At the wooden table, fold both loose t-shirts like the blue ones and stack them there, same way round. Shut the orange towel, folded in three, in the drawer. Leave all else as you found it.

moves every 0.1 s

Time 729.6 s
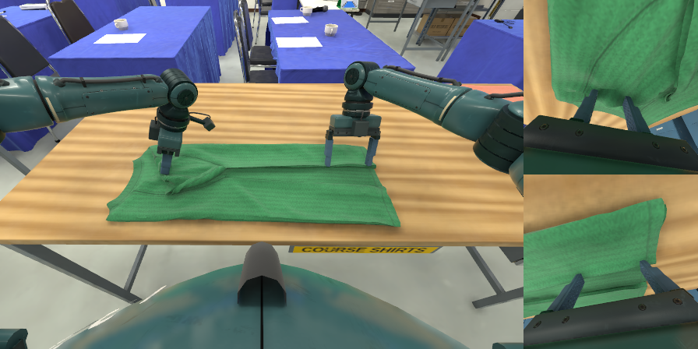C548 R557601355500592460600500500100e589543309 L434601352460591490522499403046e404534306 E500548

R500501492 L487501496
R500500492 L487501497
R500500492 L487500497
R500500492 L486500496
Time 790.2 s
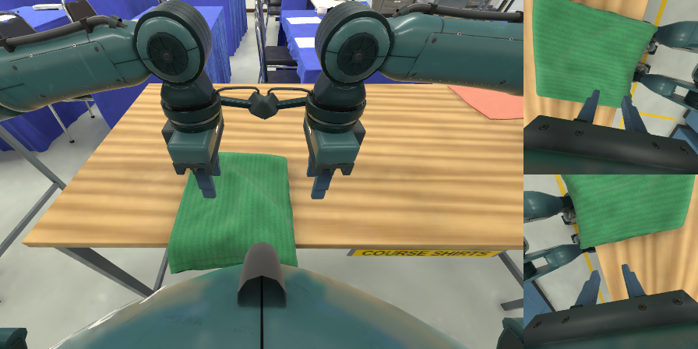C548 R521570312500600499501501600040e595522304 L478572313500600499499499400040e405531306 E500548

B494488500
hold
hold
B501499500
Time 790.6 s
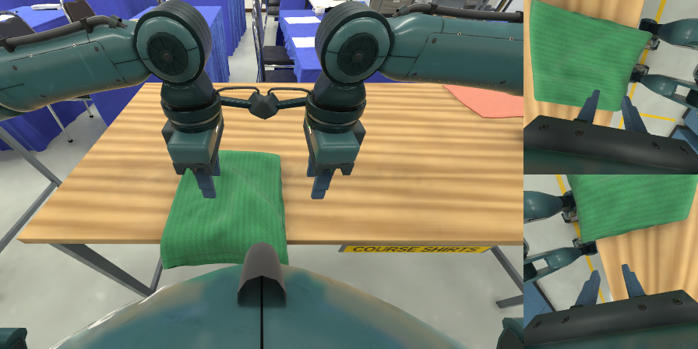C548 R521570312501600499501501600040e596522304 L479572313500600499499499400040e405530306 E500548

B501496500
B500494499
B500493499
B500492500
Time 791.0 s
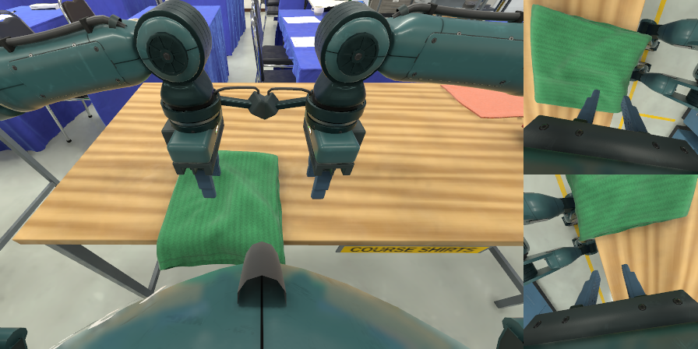C548 R521570312501600499501501600040e596522304 L479572313500600499499499400040e405530306 E500548

B500490501
B500488500
B500487500
B500486500
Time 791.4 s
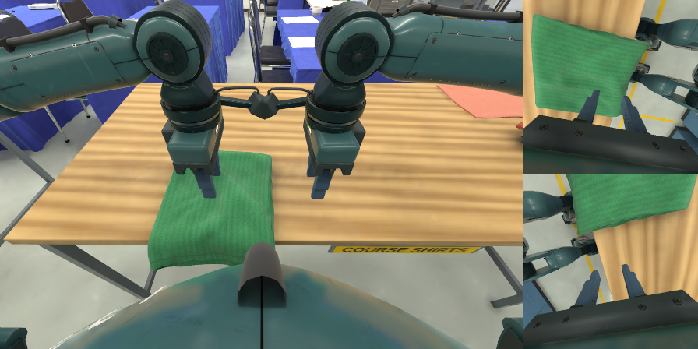C548 R521570312501600499501501600040e596522304 L479572313500600499499499400040e405530306 E500548

B500485500
B500483500
B500482500
B500480500
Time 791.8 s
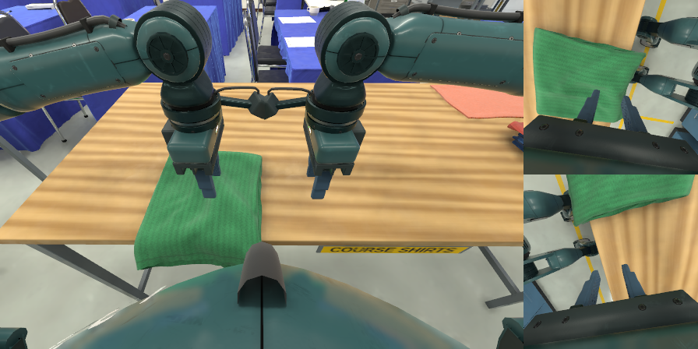C548 R521570312501600499501501600040e596522304 L479572313500600499499499400040e405530306 E500548

B501479500
B501478500
B500477500
B500475500
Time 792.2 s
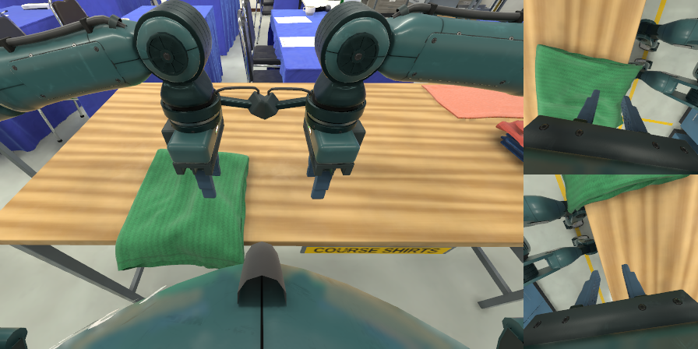C548 R521570312501600499501501600040e596522304 L479572313500600499499499400040e405530306 E500548

B500474500
B501473500
B501472500
B501471501
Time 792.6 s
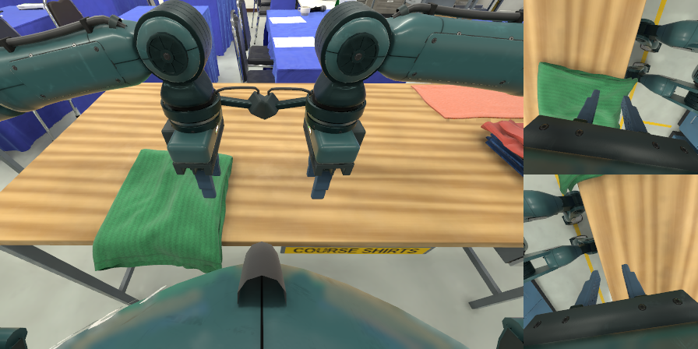C548 R521570312501600499501501600040e596522304 L479572313500600499499499400040e405530306 E500548

B500470501
B500468500
B500467500
B501467500
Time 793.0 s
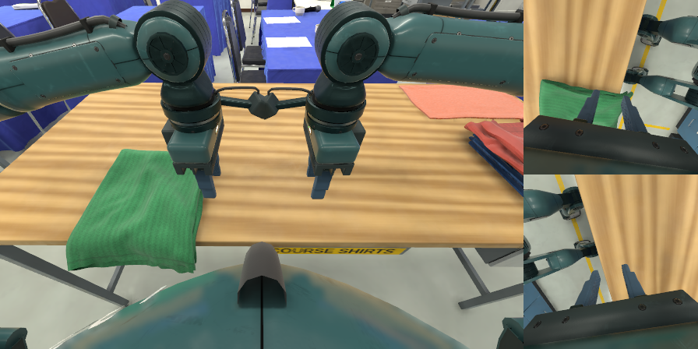C548 R521570312501600499501501600040e598522304 L479572313500600499499499400040e407531306 E500548

B501466500
B501465500
B500465500
B500464500
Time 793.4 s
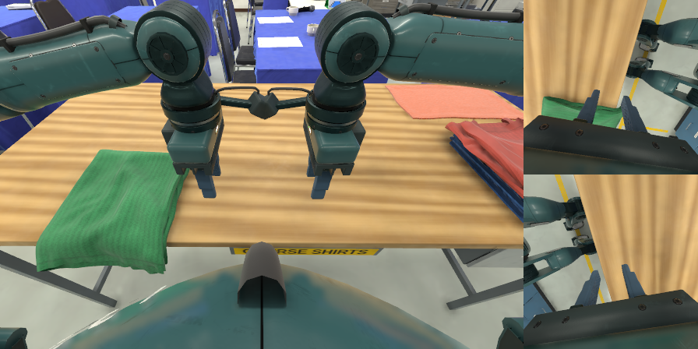C548 R521570312501600499501501600040e596522304 L479572313500600499499499400040e405530306 E500548

B500463500
B501462500
B501462500
B501461500
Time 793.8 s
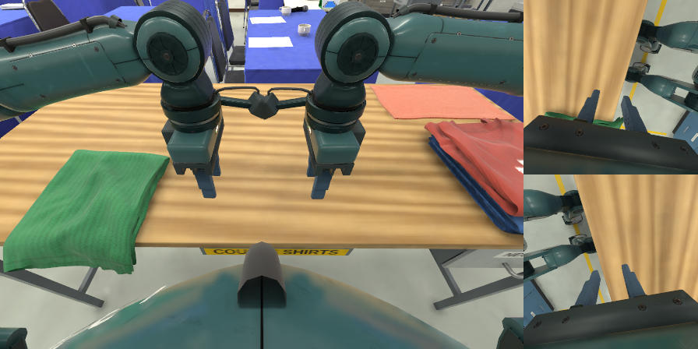C548 R521570312501600499501501600040e596522304 L479572313500600499499499400040e405530306 E500548

B501461500
B500461500
B500460501
B501460501
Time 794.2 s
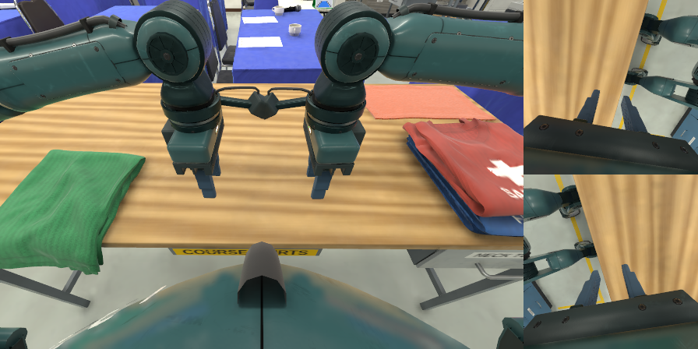C548 R521570312501600499501501600040e596522304 L479572313500600499499499400040e405530306 E500548

B501460500
B501459500
B500459500
B500459500
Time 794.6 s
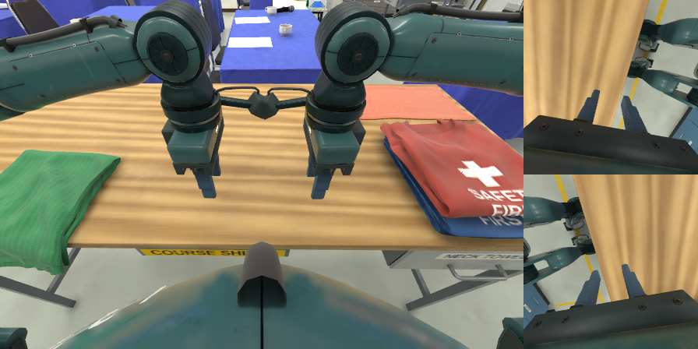C548 R521570312501600499501501600040e596522304 L479572313500600499499499400040e405530306 E500548

B501459500
B501459500
B501460500
B501460500
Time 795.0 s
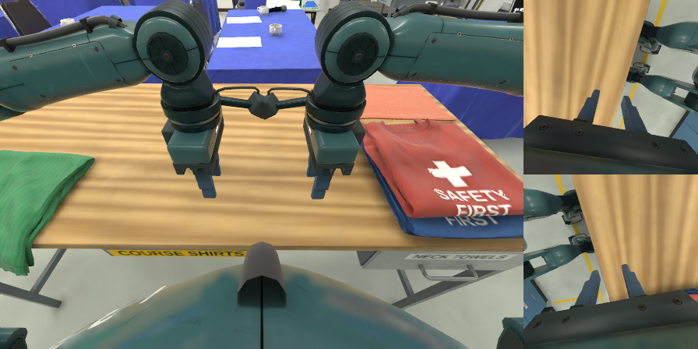C548 R521570312501600499501501600040e598522304 L479572313500600499499499400040e407530306 E500548

B501460500
B500460500
B500460500
B500460500
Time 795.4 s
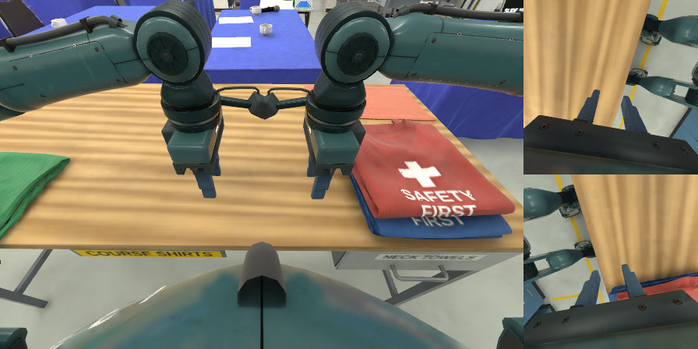C548 R521570312501600499501501600040e596522304 L479572313500600499499499400040e405530306 E500548

B501461501
B501462501
B501462500
B500463500
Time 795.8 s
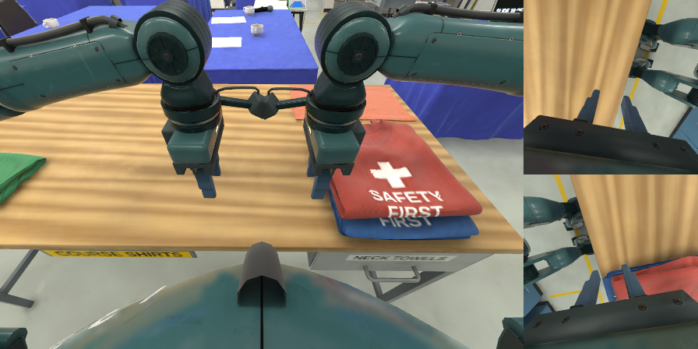C548 R521570312501600499501501600040e596522304 L479572313500600499499499400040e405530306 E500548

B500463500
B501464500
B501465500
B501466500
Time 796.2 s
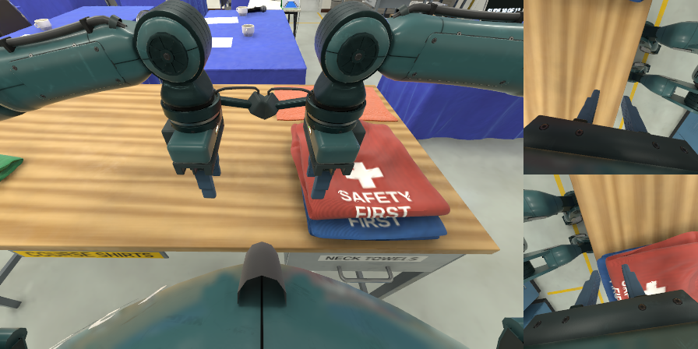C548 R521570312501600499501501600040e598522304 L479572313500600499499499400040e407531306 E500548

B500467500
B500467500
B500468500
B501469500
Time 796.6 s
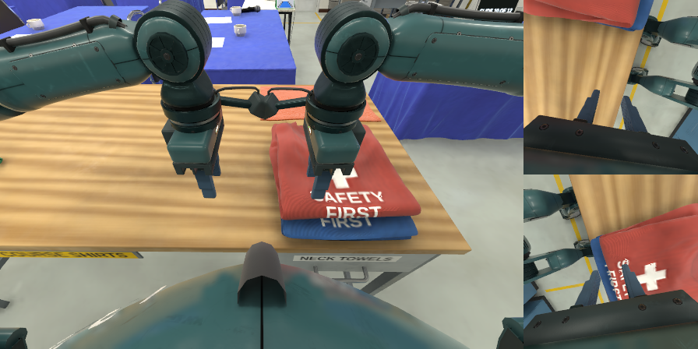C548 R521570312501600499501501600040e598522304 L479572313500600499499499400040e407530306 E500548

B501471500
B501472500
B500472500
B500473500
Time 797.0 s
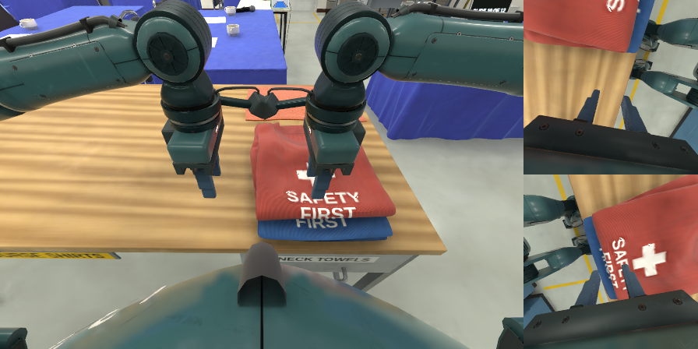C548 R521570312501600499501501600040e596522304 L479572313500600499499499400040e405530306 E500548

B500475500
B501476500
B501477501
B500479501
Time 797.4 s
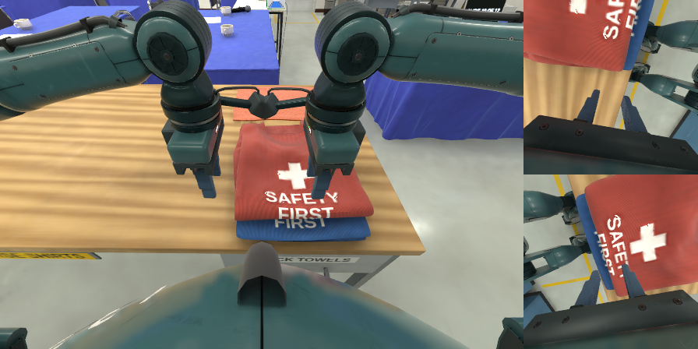C548 R521570312501600499501501600040e597522304 L479572313500600499499499400040e406530306 E500548

B500480500
B500481500
B500483500
B500484500
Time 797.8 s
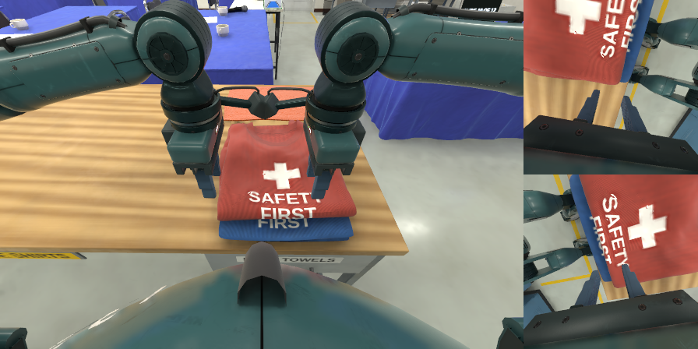C548 R521570312501600499501501600040e596522304 L478572313500600499499499400040e405530306 E500548

B501485500
B501487500
B500489500
B500490500
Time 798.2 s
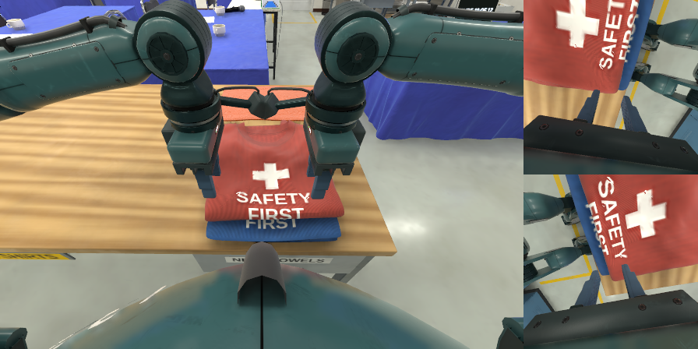C548 R521570312501600499501501600040e596522304 L478572313500600499499499400040e405530306 E500548

B500491500
B500493500
B500494500
B500496500
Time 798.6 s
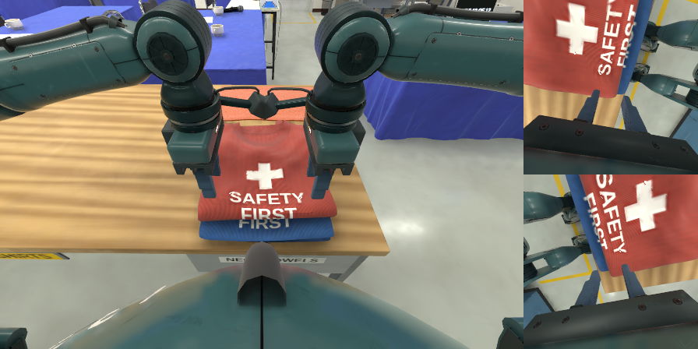C548 R521570312501600499501501600040e596522304 L479572313500600499499499400040e405530306 E500548

B500497500
hold
hold
hold
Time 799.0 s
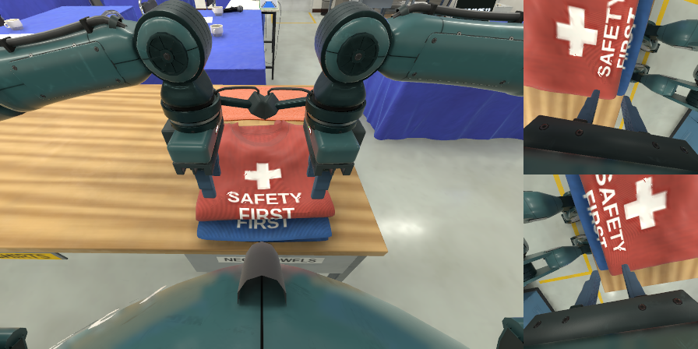C548 R521570312501600499501501600040e596522304 L479572313500600499499499400040e405530306 E500548

R497508497502500500497 L504507498502500500497
R495515495504500500495 L508515495503500500495
R495518494504500500500 L508518495504500500500
R496518495504501501500 L506518496504500500500
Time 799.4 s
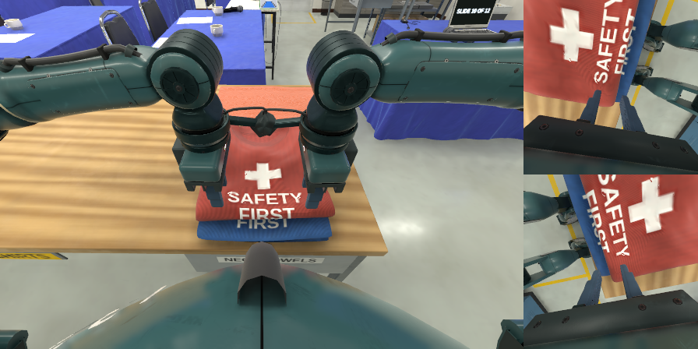C548 R519577310501600504501496600035e595524305 L481578311500600504499504400035e407533307 E500548

R497519496504501501500 L505519497504501499500
R497519498504500500500 L504519498504501499500
R498519499503500500500 L503519499503500500500
R499519499501500500497 L502519500501500500497
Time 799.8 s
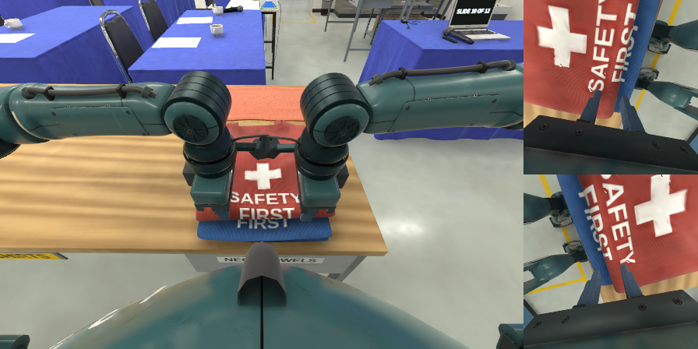C548 R518585309500600509502491600035e594528306 L483587310500600509498509400035e408537308 E500548

R500519500 L501519500500500500500
R499518500 L500518500
R499511500 L500511500
R500504500 L500504500
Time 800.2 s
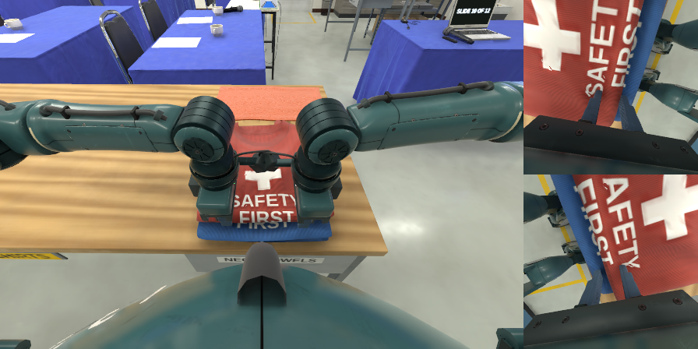C548 R518591309500600508502492600032e593532307 L483593310500600509498509400032e408541308 E500548

hold
hold
R501501501 L500501500
R501502502 L500502500
R501504502
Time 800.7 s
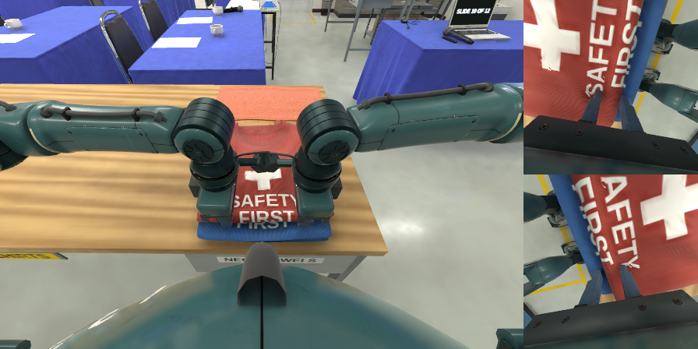C548 R518592310500600509502491600032e594532307 L483593310500600509498509400032e408541308 E500548

R500504502 L500502500
R500502502
hold
L500501501
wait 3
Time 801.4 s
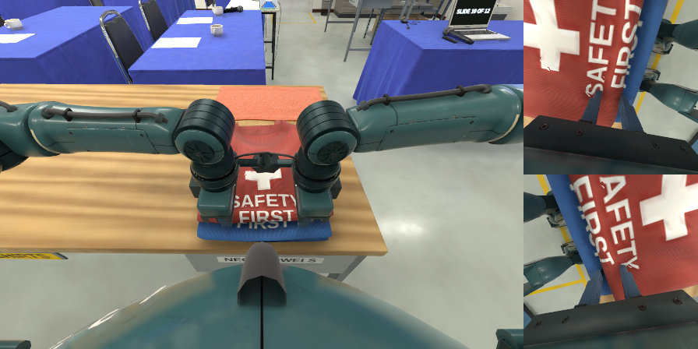C548 R518592310500600509502491600032e594533307 L483593310500600509498509400032e408541308 E500548

R500502501500500500496 L500501501500500500496
R500502502500500500491 L500501502500500500490
hold
R501502501500500500495 L500501502500500500496
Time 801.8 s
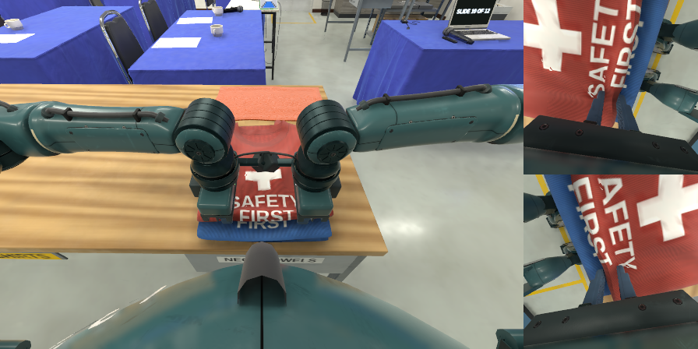C548 R518592311500600509502491600020e594533307 L483593310500600509498509400020e408541308 E500548

R501502502
R500502502500500500495 L500502503500500500494
R500502502
R500503502499500500495 L500502503500500500495
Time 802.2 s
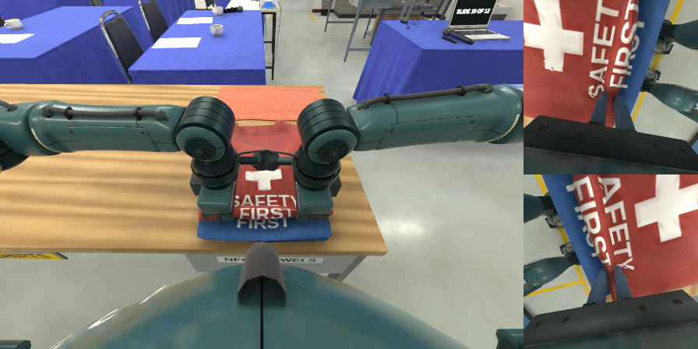C548 R518592312500600510502490600011e594533307 L483593311500600509498509400010e408541308 E500548

R500503502 L500503503
R501503502499500500497 L500503503500500500497
L499503503
R500503502 L499502503500500500495
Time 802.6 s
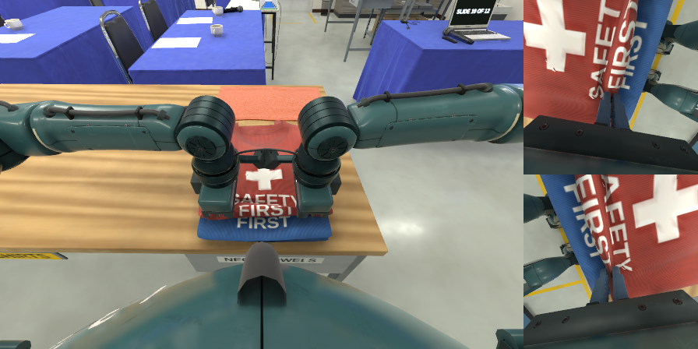C548 R518592312499600509502491600009e594533307 L483593312500600509498509400003e408541308 E500548

R500503502
R500503502 L500502503
hold
hold
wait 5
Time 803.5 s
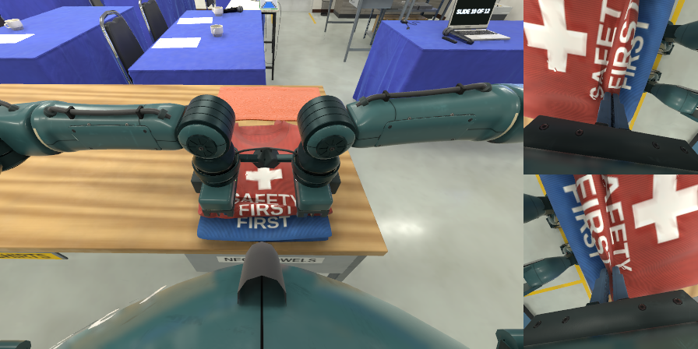C548 R518592313500600509502491600009e594533307 L483593313500600509498509400002e408541308 E500548

R501500501 L499498500
R501496500e500493499 L499495499500499501500
R500496498501501499500e498493501 L499495498e500495501
R499496495 L500496496e499495500
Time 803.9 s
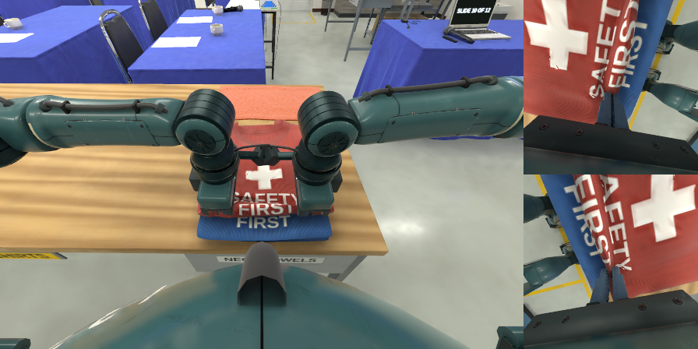C548 R518591312500600509502491600008e594531307 L483592312500600509499509400002e408540308 E500548

R499497493500500500500 L500497494e500496501
R500498492 L500499493
R501498492 L500499493
R500498491499500500500 L500498492499500500500
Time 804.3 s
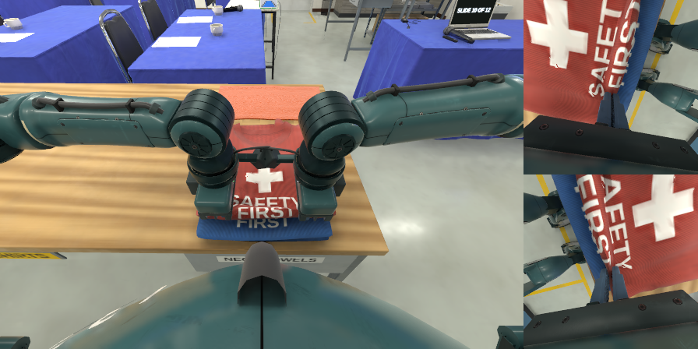C548 R518589309500600509502491600008e594530307 L483590309500600509499509400002e408538308 E500548

R500500491 L499500492
R500501492498500500500 L499500492498500500500
R500501491498500500500 L500501492498500500500
R500501491498500500500 L500501492498500500500
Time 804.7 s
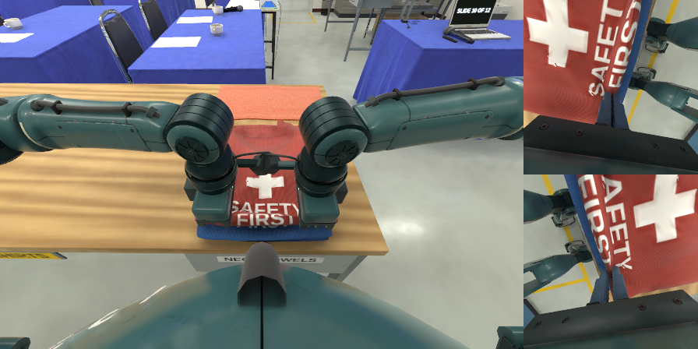C548 R518589305500600507502493600008e594530307 L483590305500600506499506400002e408539308 E500548

L500501495
hold
hold
L500500500
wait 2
R499501498498500500500 L500501498498500500500
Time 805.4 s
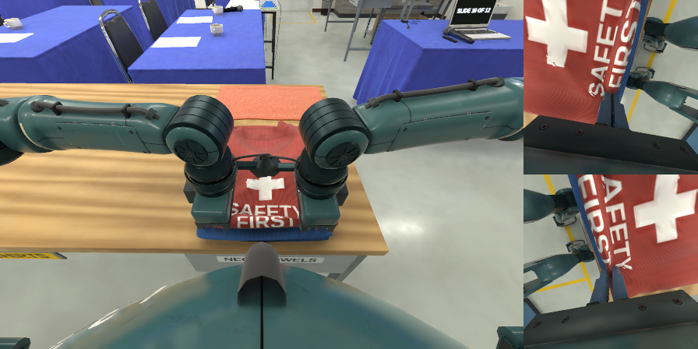C548 R518589304500600506502494600008e594531307 L483590304500600505499505400002e408539308 E500548

R499503497496500500500 L500503497497501500500
R499504497496500500500 L500504497497501500500
R499503498496500500500 L500504497496500500500
R500502498
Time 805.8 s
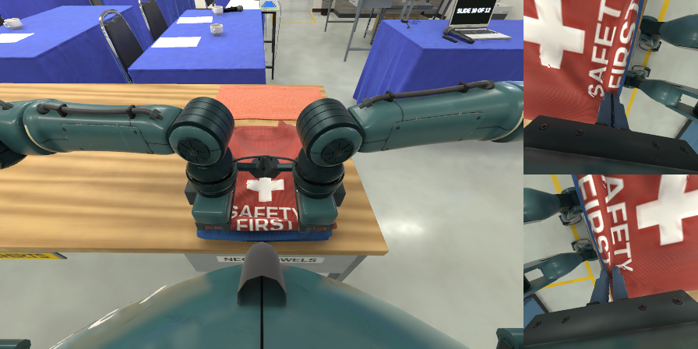C548 R518590303500600500502500600008e593532307 L483592303500600500498500400002e408540308 E500548

L500501499
hold
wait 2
R500500498499500500496 L500500498499500500510
R500500497498500500506 L500500497498500500511
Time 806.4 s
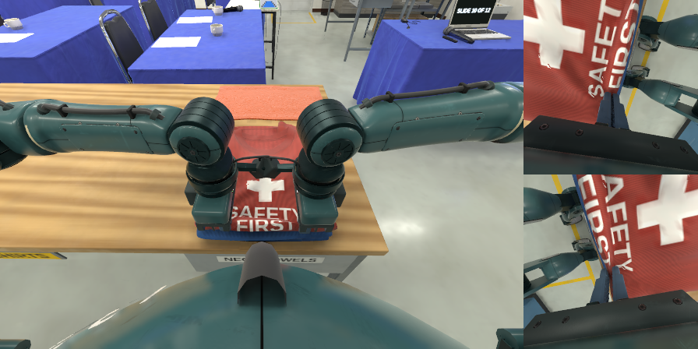C548 R518590303500600499502501600007e593532307 L483592303500600499498499400005e408540308 E500548

R500500497 L500500496
R500500498498500500507 L500500497499500500506
R500500497 L501500497498500500500
R500500497498500500507 L501500497498500500507
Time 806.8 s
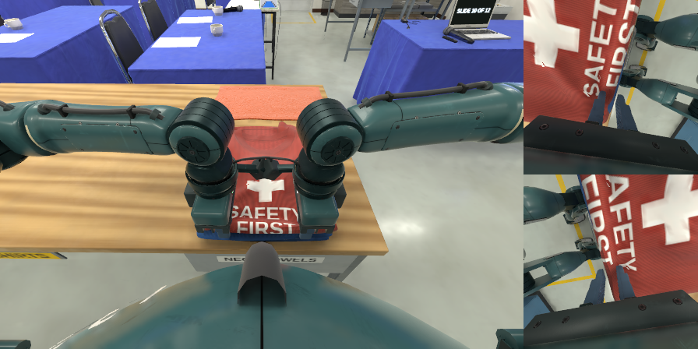C548 R518590301500600497502503600021e593533307 L483592301500600497498497400019e408541308 E500548

R500500497 L500499497498500500500
R500500498499500500500 L500499497
L500500498499500500500
hold
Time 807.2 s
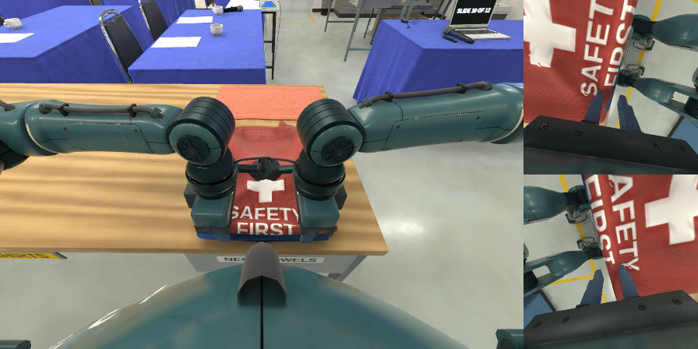C548 R518590300500600495502505600028e593533307 L483591300500600495498495400026e408541308 E500548

hold
hold
R500491499498500500500 L499491500499500500503
R500482499498500500504 L499482500499500500506
R500479500500500500500e501486499 L499480500501500500500
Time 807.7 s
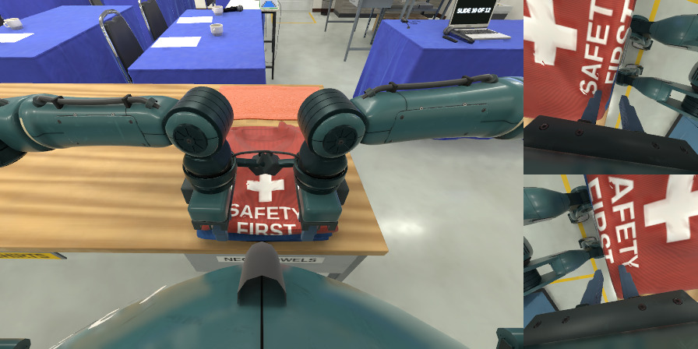C548 R518586300500600493502507600032e594531307 L483587300500600494498494400032e408539308 E500548

R501479502502500500500e502484498 L498481501502500500500
R503480504504500500500 L496481503504500500500
R505481506505500500505 L495481506505500500505
R507481507506500500500 L493481509506500500500
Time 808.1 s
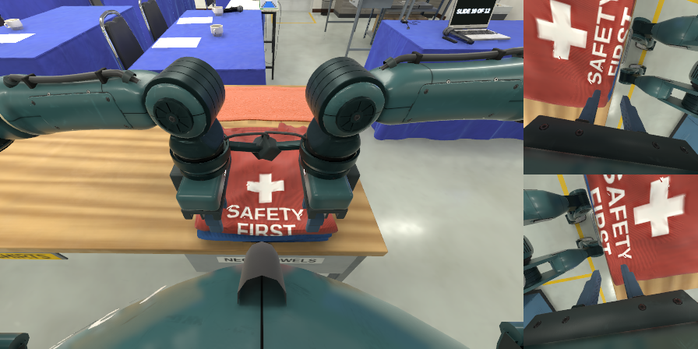C548 R519578302500600499502501600037e595526305 L481580301500600499498499400037e407534308 E500548

R509482509506500500503 L492482511506500500503
R511482512505500500500 L490483512505500500500
R511484512505500500500 L490484513505500500500
R507490508 L493490509
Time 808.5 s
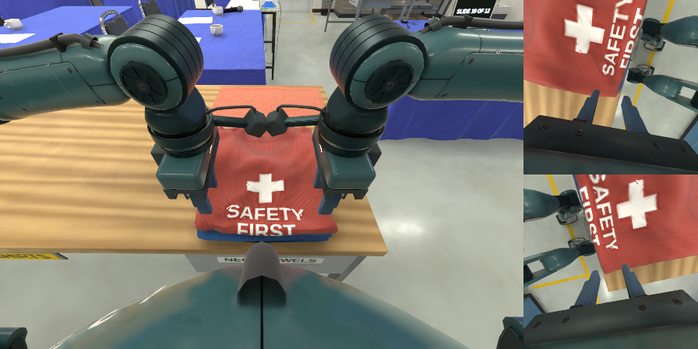C548 R524570306500600507502493600040e599522302 L477572307500600508498508400040e403530305 E500548

L498497503501500500500
hold
hold
L500500500
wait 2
B500501500
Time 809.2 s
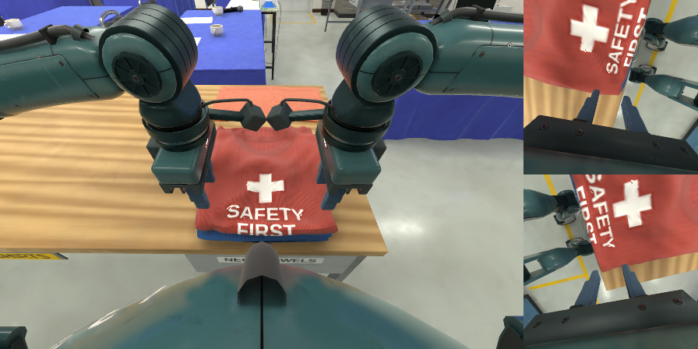C548 R524570307500600508502492600040e600522301 L477571307500600509498509400040e402530305 E500548

B499503500
B499504500
B499506500
B498507500
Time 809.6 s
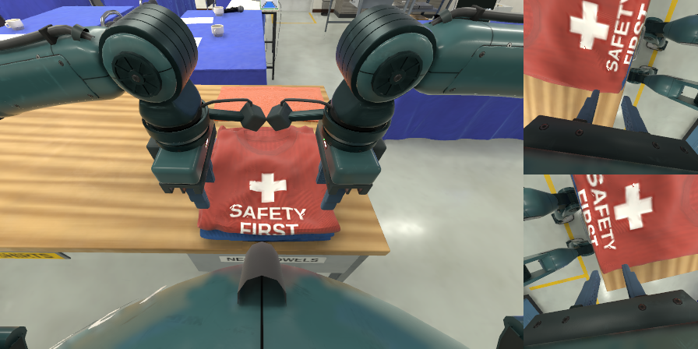C548 R524570307500600508502492600040e600522302 L477571308500600509498509400040e402530305 E500548

B498508500
B497510500
B497511500
B497512500
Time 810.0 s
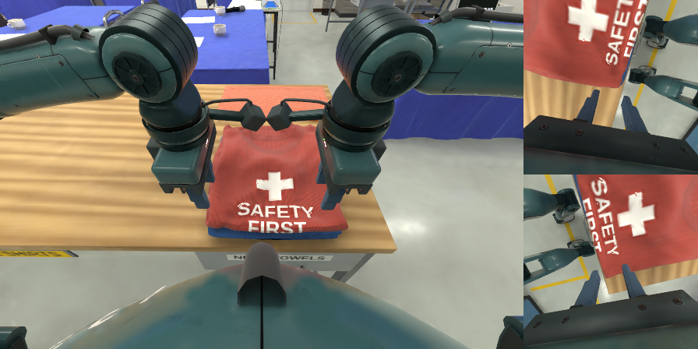C548 R524570307500600508502492600040e600522301 L477571307500600509498509400040e402530305 E500548

B497514500
B496516500
B496517500
B495517499
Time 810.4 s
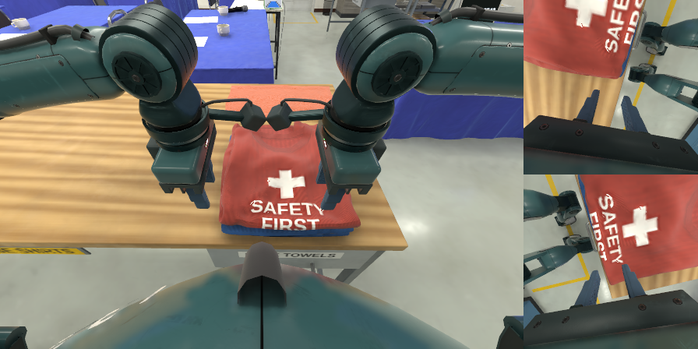C548 R524570307500600508502492600040e599522301 L477571307500600509498509400040e402530305 E500548

B495518499
B495520500
B495522500
B494523500
